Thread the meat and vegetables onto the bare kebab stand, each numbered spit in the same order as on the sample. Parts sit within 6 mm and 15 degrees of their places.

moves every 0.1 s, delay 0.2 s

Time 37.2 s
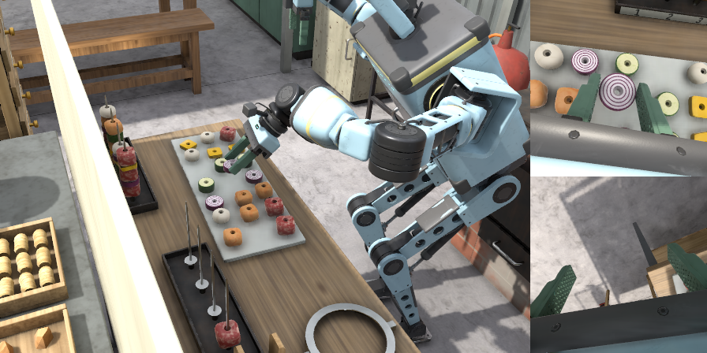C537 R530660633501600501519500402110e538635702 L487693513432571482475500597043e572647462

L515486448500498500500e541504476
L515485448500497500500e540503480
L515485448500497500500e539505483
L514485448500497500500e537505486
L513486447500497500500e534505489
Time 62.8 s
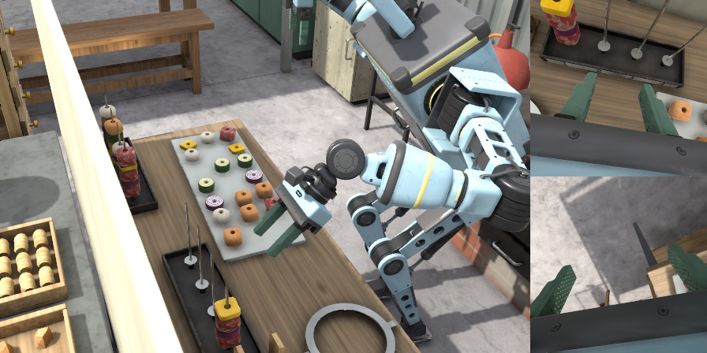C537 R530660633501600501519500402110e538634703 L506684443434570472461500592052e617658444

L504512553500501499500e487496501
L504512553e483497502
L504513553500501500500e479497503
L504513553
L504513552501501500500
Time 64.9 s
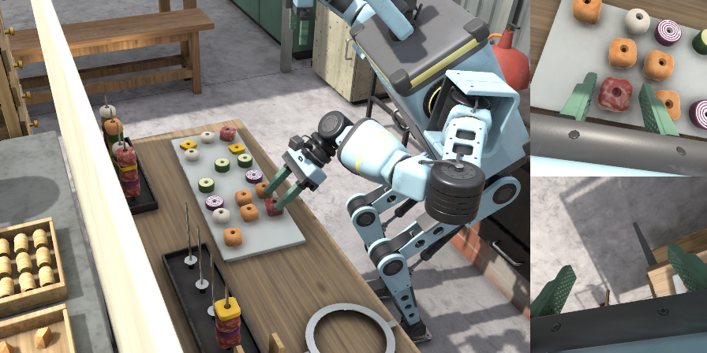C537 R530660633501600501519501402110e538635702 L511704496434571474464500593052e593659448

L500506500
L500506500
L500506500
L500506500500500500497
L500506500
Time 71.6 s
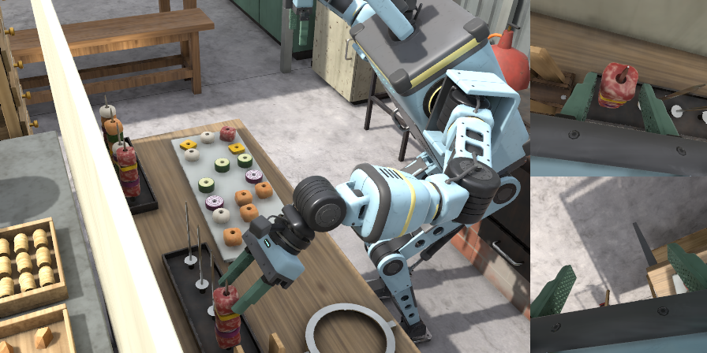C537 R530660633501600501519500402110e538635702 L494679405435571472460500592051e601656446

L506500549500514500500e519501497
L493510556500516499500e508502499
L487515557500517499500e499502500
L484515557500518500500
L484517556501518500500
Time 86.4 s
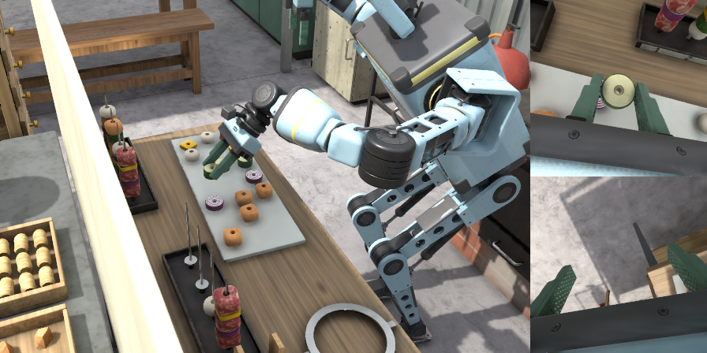C537 R530659633500600500519500402110e538634703 L477688501435571472459499591038e568651464

L521482451
L520482450
L518481449e537498483
L512482447e532496487
L506483446
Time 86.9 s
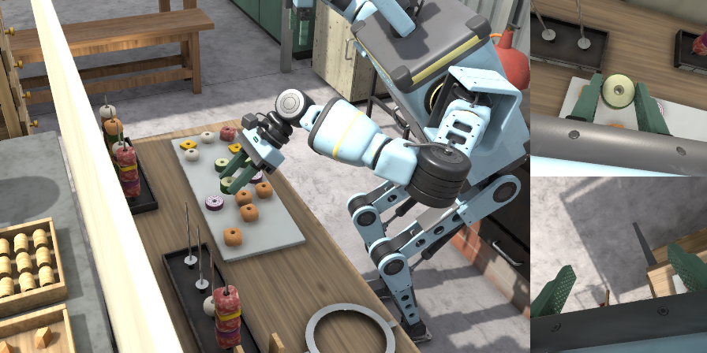C537 R530660633501600501519500402110e538634703 L488679474435571471459500591038e589651451

L502483446
L502484446
L502483445
L501483445
L501484448
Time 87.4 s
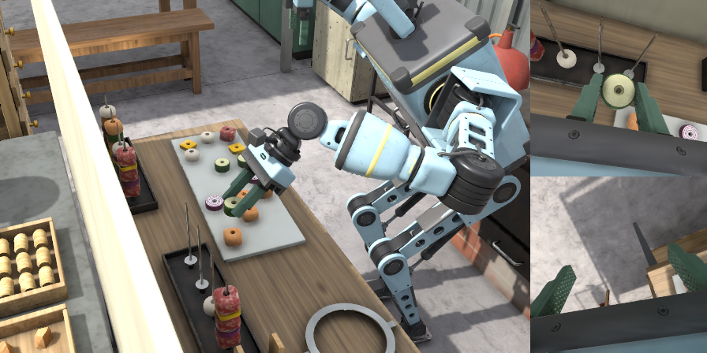C537 R530660633501600501519500402110e538634703 L490670445436571471459500591038e598651447

L501485452e500495501
L501489464e498495501
L501493477e497497501
L500497490e500497501
Le499500500
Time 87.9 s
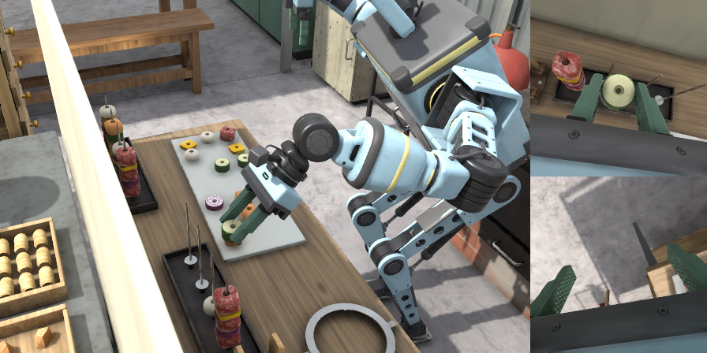C537 R530659633500600501519500402110e538634703 L490664423436571472459500591038e598650448

hold
L500500500
hold
L498500499
L491501496
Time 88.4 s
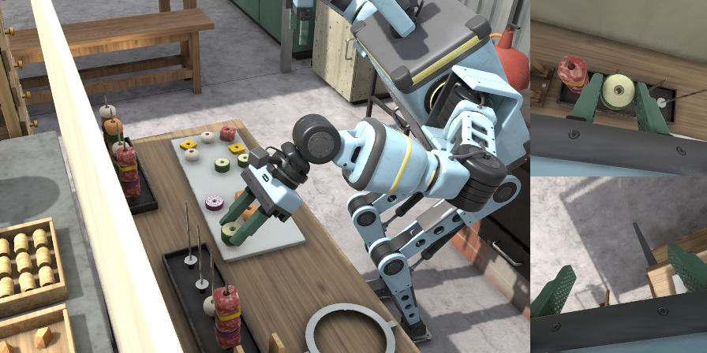C537 R530660633501600501519500402110e538634703 L490663422436571471459500591038e598650448

L483502492
L480503491
L483504493
L489506495
L495508498
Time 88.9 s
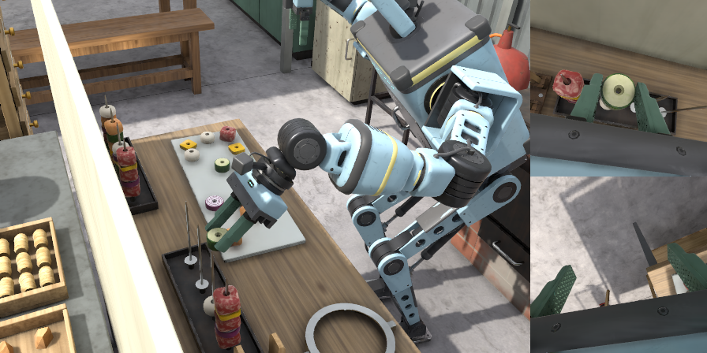C537 R530660633501600501519501402110e538634703 L483665419436571471459500591038e590649451

L499512499
L500516500
L500523500
L500529500
L500534500
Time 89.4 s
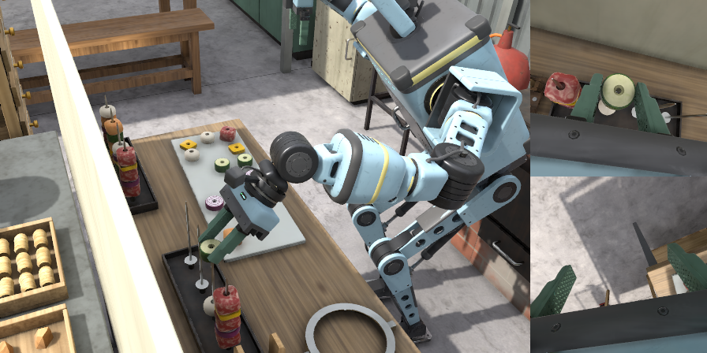C537 R530660633501600501519500402110e538634703 L481672418436571471459500591038e590652450

L500537500e507511497
L500539500e505509497
L500539500
L500532500
L500523500
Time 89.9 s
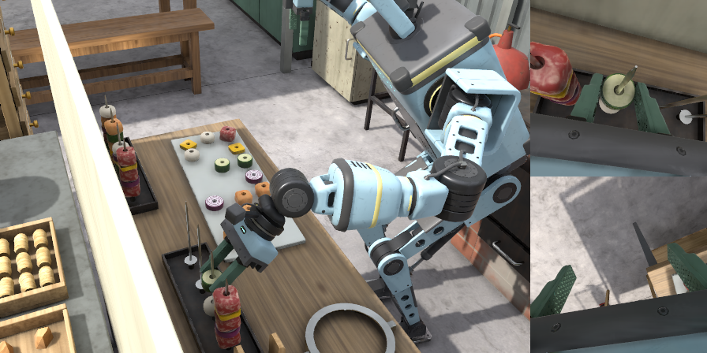C537 R530660633501600501519501402110e538635702 L481693418436571471459500591038e592658449

L501514500
L500507500500500500514
hold
hold
hold
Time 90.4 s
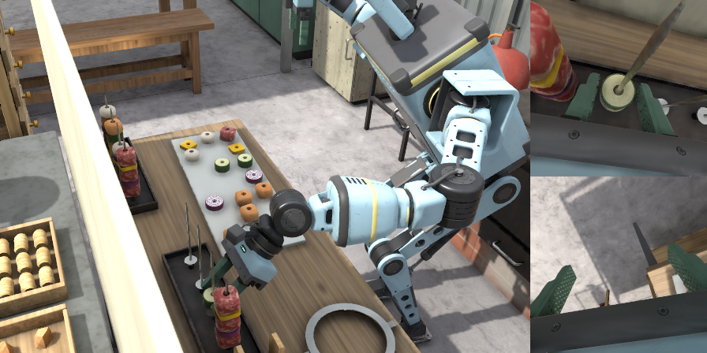C537 R530660633501600501519501402110e538635702 L481699418435571471459500591052e592660449

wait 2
L505496502
L512491505
L523484511500501500500
L529478518500502500500
L526478531500506500500
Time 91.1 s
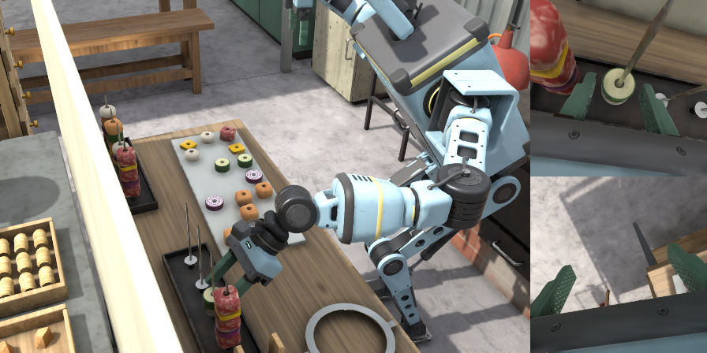C537 R530660633501600501519500402110e538635702 L486696421435571471460500592052e598660447

L518483544500511500497
L507489553501514500500
L500494558501516500500e503495499
L496496559500517499500
L495496559500517500500
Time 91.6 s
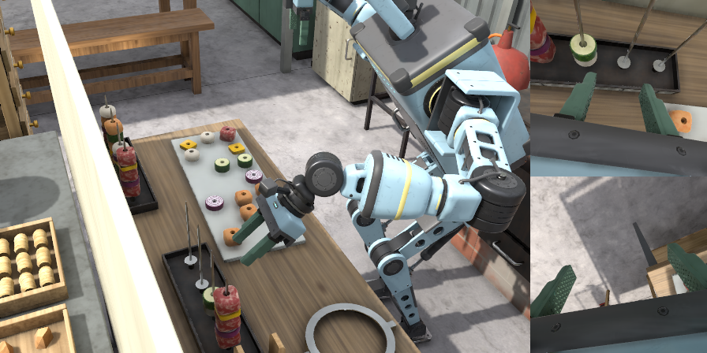C537 R530660633501600501519501402110e538635703 L494688444431570485478500598052e608658444

L496497559500518500500
L496496559500519500500
L496495558501519500500
L496496558501519500500e483495504
L496497557500519500500
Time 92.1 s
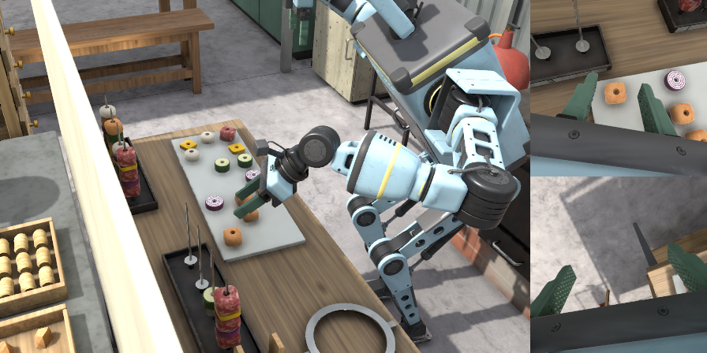C537 R530660633501600501519501402110e538635703 L492685475430570508512500599049e603657446

L496499556500519500500
L497504556500519500500
L497507556500519500500e475499509
L497509556500519500500
L496509557500519500500
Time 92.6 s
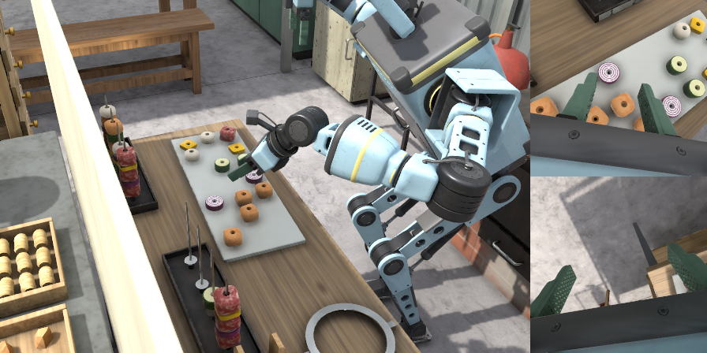C537 R530660633501600501519501402110e538634703 L490686506437571532545500589049e591656449

L497510557501519500500
L497510556501518500500e468503518
L497510556500517500500e468501520
L497510556500516500500
L497511556500515500500
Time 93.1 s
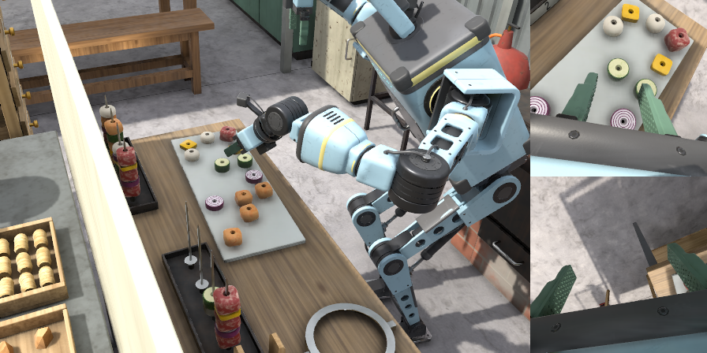C537 R530660633501600501519501402110e538634703 L489691536451571551572500569049e574658458

L497513553500514500500
L498521543500511500500
L498529531500509500500
L499526517
L500518506
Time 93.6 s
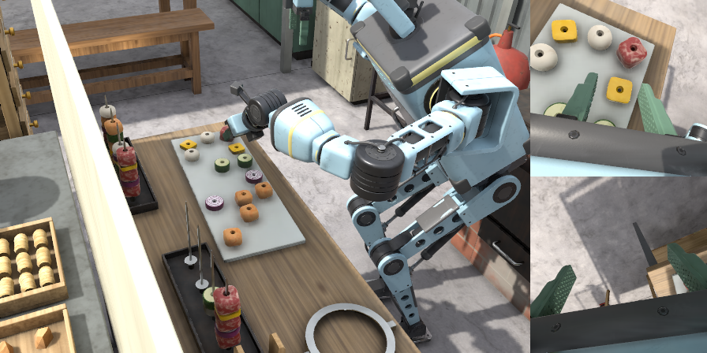C537 R530660633501600501519501402110e538634703 L487701561465571561587500550049e559664471

L500509500
hold
hold
hold
L500501500
L500504500
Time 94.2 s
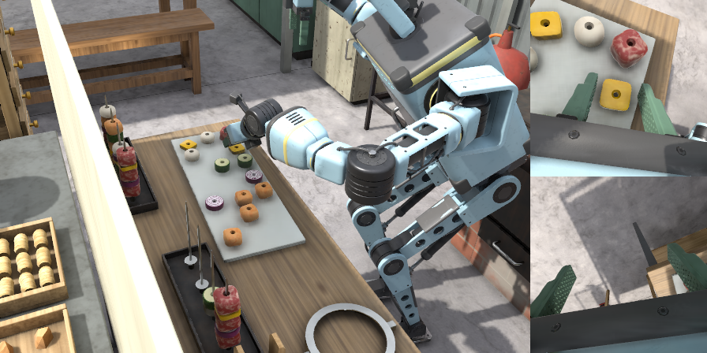C537 R530660633501600501519500402110e538634703 L487706563465571561587500549049e559666472

L500506501e500500500
L500506500500500500497
L500505500
L500506500500500500497
L500504500
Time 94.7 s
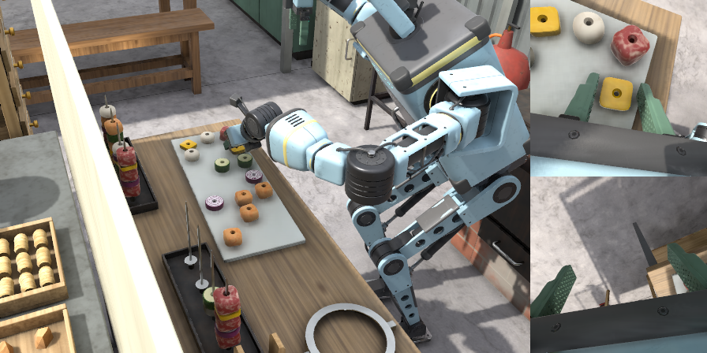C537 R530660633501600501519500402110e538634703 L487709563465571561587500549046e559667472

L500502500500500500497
hold
L500500500500500500497
hold
L500500500500500500497
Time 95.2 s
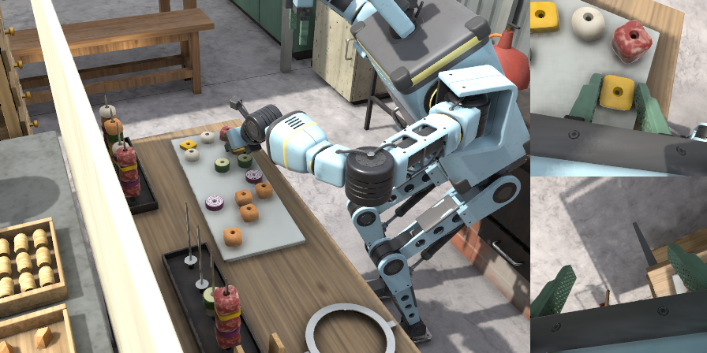C537 R530660633501600501519500402110e538634703 L487710563465571561587500549038e559668472

hold
L500495500
L500486500
L500473495500498500500
L501461488500496500500
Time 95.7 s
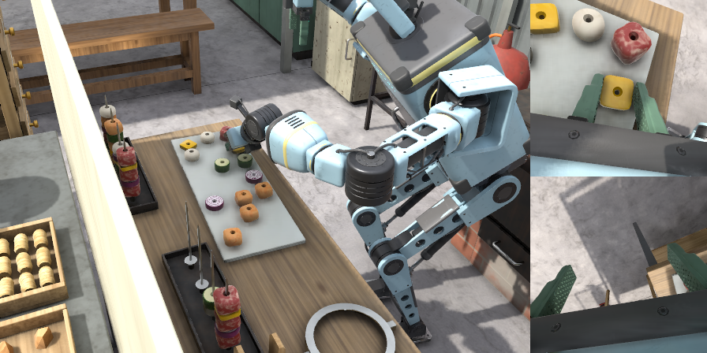C537 R530660633501600501519501402110e538634703 L487708563465571561587500549036e559666472

L503461474500492500500e516478483
L505471458500488500500e526481475
L505482447500486500500e533487471
L505487443500484500500
L505487443500483500500
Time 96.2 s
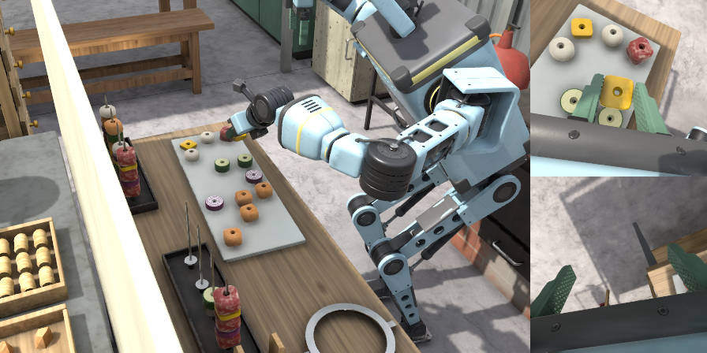C537 R530660633501600501519500402110e538634703 L489691546455571555577500563036e569657462

L506487443500482500500
L506487443500482500500
L505487443500481500500
L505487444500481500500e531494486
L505488445500481500500
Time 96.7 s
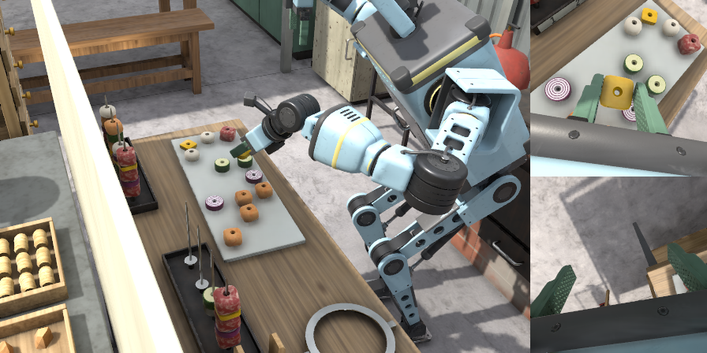C537 R530660633501600501519500402110e538634703 L492684515439570537552500585036e588655451

L505487445500480500500
L506487445500480499500
L506488444500480499500
L505487443500480500500
L505487443500481500500e517497497
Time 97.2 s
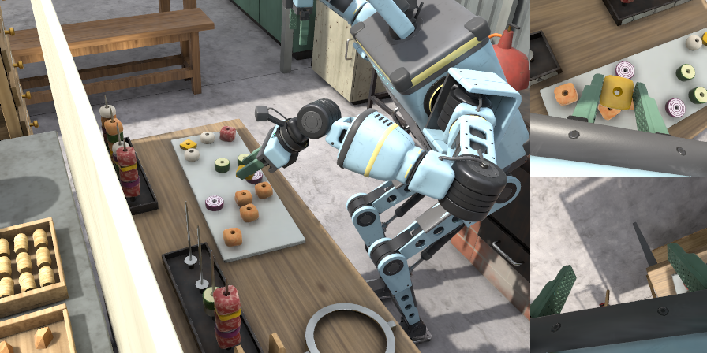C537 R530660633501600501519500402110e538635703 L495678488431571516522499598036e599654447

L505487442500481500500e513495498
L501488442499481500500
L495489442499482500500
L491488442500483500500
L489488443500484500500
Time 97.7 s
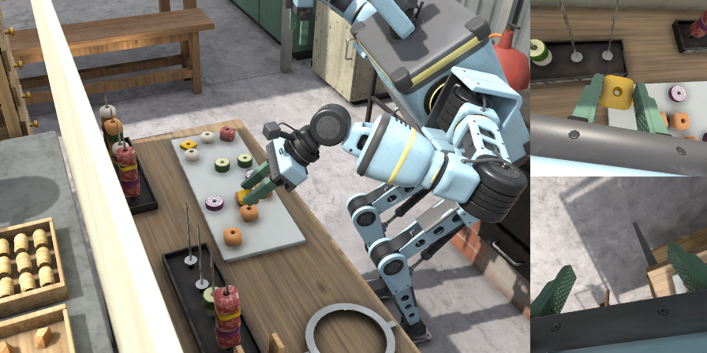C537 R530660633501600501519500402110e538635703 L496671454430571488483500599036e606653445

L488489445500486500500
L488490447499488500500e483493505
L490491457499492500500e484493505
L493494470e488495504
L496498484e493498502
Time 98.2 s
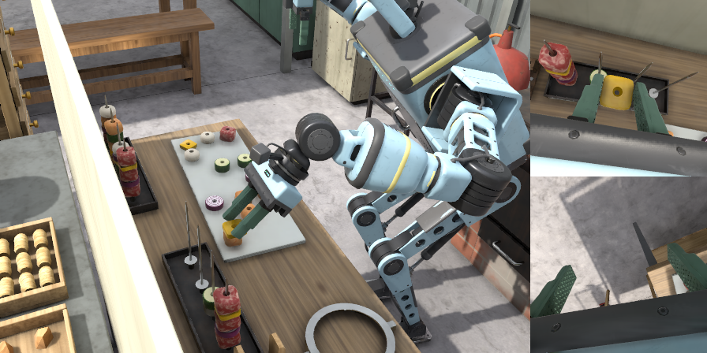C537 R530659633500600501519500402110e538634703 L490665426435571472460500592036e598650447

L498498494e497499501
Le499500500
hold
hold
L499500499
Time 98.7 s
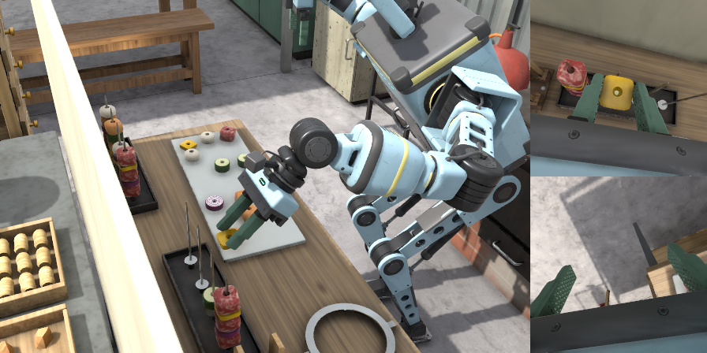C537 R530659633501600501519500402110e538634703 L489664421435571472460500592036e597650448

L492500497
L485501494
L483502494
L485503494
L491506496
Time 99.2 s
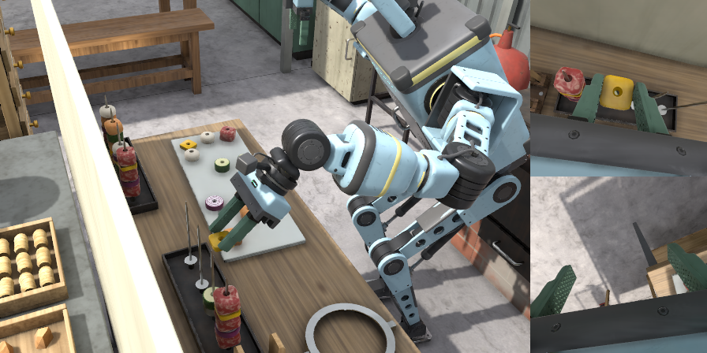C537 R530660633501600501519501402110e538634703 L484665419435571472460500592036e591649450

L496509498
L499512499
L500516500
L500525500
L500533500
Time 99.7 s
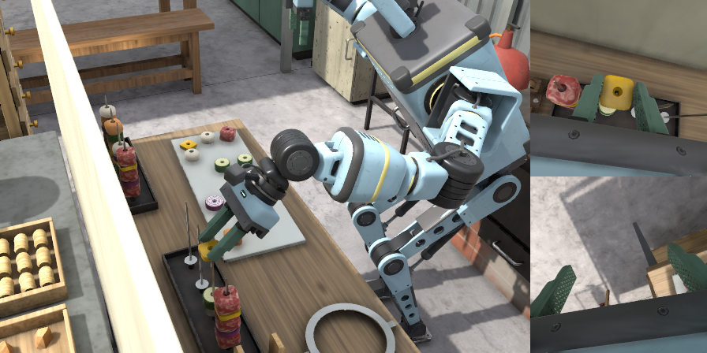C537 R530660633501600501519500402110e538634703 L481670418435571472460500592036e589651450

L500540500e506512496
L500542500e507512497
L500536500e505510498
L500528500
L500517500
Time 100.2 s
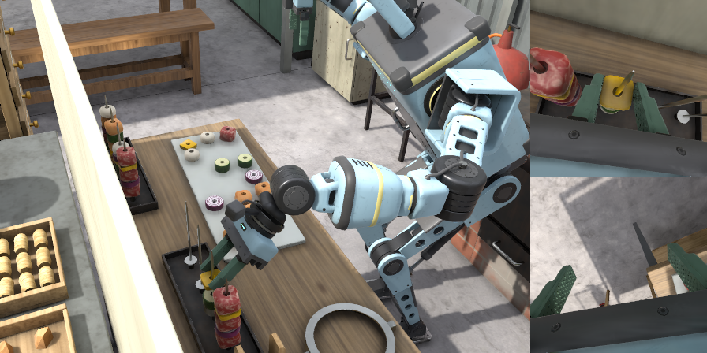C537 R530660633501600501519500402110e538634703 L481690418435571472460500592037e592657449

L500508500500500500512
hold
hold
hold
hold
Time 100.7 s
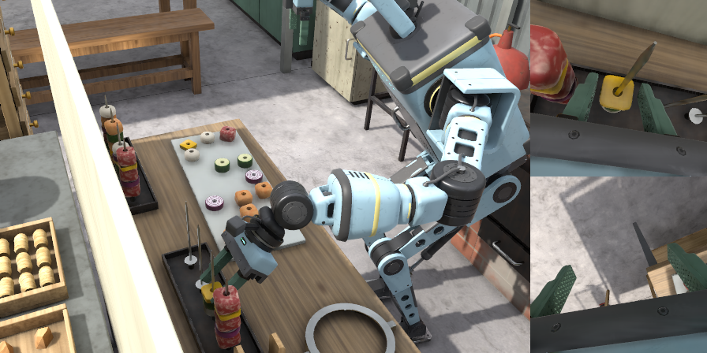C537 R530660633501600501519500402110e538634703 L481695418435571472460500592049e593659449

hold
L505496503
L512491506
L524483511
L530479519
L522483534
L509493547501500500507
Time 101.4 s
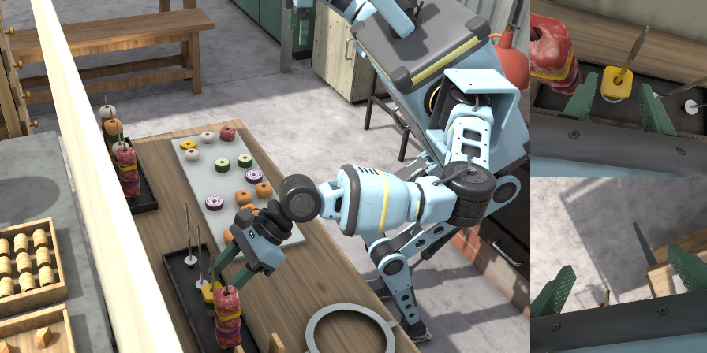C537 R530660633501600501519500402110e538634703 L488689422435570472460500592049e602658446

L496501554
L488507555e482497504
L485509555e477497506
L486508555e473497508
L486509555e470499510
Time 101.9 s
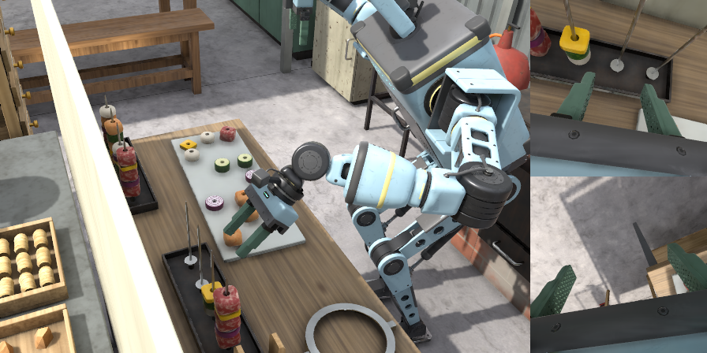C537 R530660633501600501519501402110e538635703 L489688448435571472460499592056e599657447

L485508554e469497512
L486509554
L486508555
L486510555500500499500
L486511553
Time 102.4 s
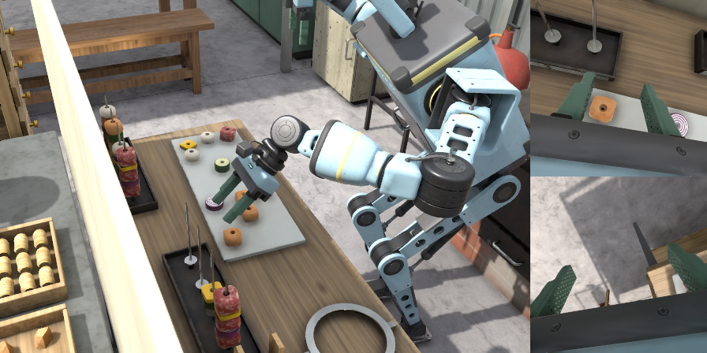C537 R530660633501600501519500402110e538634703 L482693477435571472460499592056e582656454

L488519545e468504522
L491526534e477507517
L495525519
L498519508
L500510501
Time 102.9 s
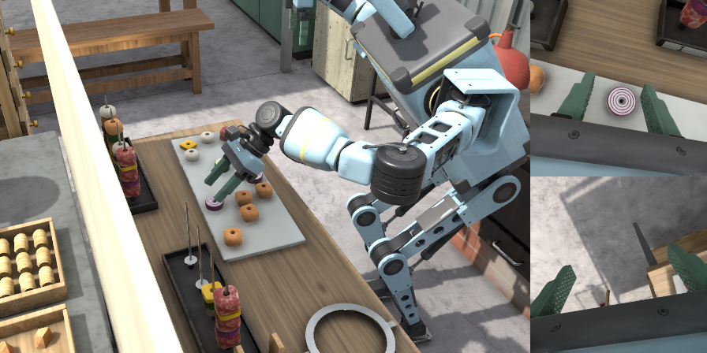C537 R530660633501600501519501402110e538634703 L476702500435571472460500592056e567660463

hold
hold
hold
L500501500
L500502500
L500504500
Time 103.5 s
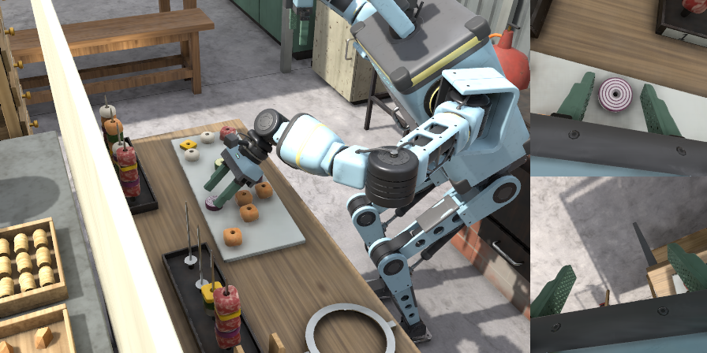C537 R530660633501600501519500402110e538634703 L476706501435571472460500592056e567661464

L499505500
L499506500500500500497
L500506500500500500496
L501506500
L500506500500500500497
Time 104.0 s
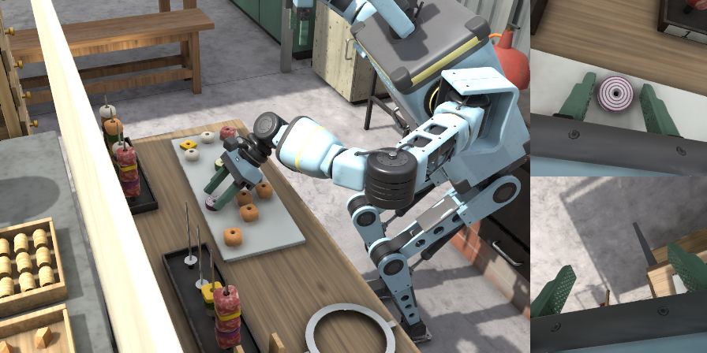C537 R530660633501600501519500402110e538634703 L476709501435571472460500592052e567663464

hold
L500501500500500500497
hold
L500500500500500500497
L500500500
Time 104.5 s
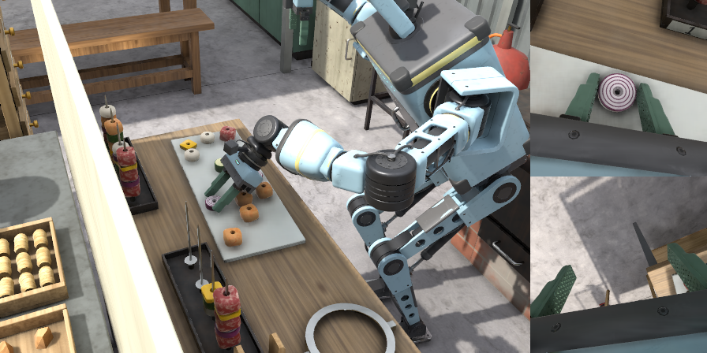C537 R530660633501600501519500402110e538634703 L476710501435571472460500592046e567663464

hold
L500497500
L500491500
L500480499
L501466495e505482496
L503457487e508478494
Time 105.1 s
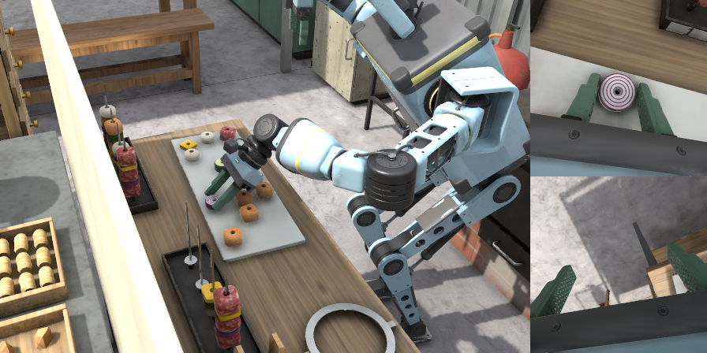C537 R530660633501600501519500402110e538634703 L476708501435571472460500592044e567662464

L506458473e518482487
L508464460e525486483
L508467453
L509471452
L508471452
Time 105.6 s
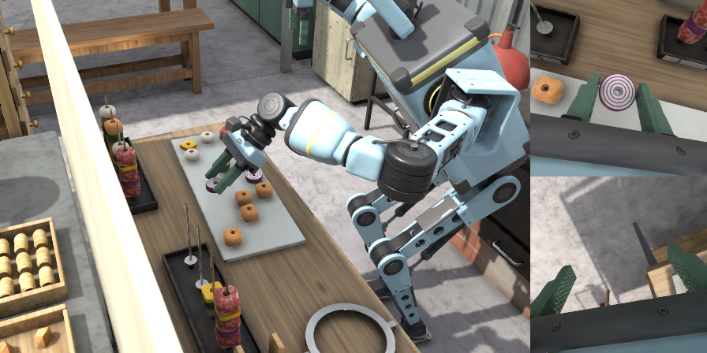C537 R530659633501600501519500402110e538634703 L478687488435571472460500592044e577653457

L508470452
L509471452
L509471451
L509471452e518492494
L509474451
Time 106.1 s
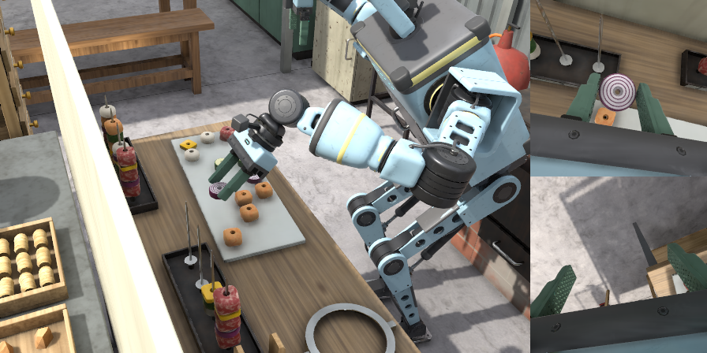C537 R530660633501600501519500402110e538634703 L483672462435571472460500592044e589651451

L510480449
L510490447
L509500449
L508507454
L506507467499500501500
